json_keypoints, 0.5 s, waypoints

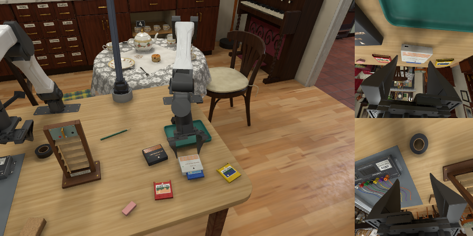R 399 -297 127, 3 -2 -100, -5 100 -2, 75. L 460 246 42, 56 8 -82, -3 100 7, 75. Camera 987 123 630, -77 12 -62, 15 99 1
{"right": {"points": [395.2, -294.7, 246.7, 401.9, -344.5, 127.8, 396.8, -249.7, 125.7]}, "left": {"points": [392.4, 236.0, 141.2, 458.0, 293.0, 45.8, 461.3, 198.4, 38.8]}}

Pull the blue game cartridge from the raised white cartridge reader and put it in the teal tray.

{"left": {"points": [394.9, 236.7, 134.6, 460.4, 293.8, 39.1, 465.4, 199.1, 33.2]}}
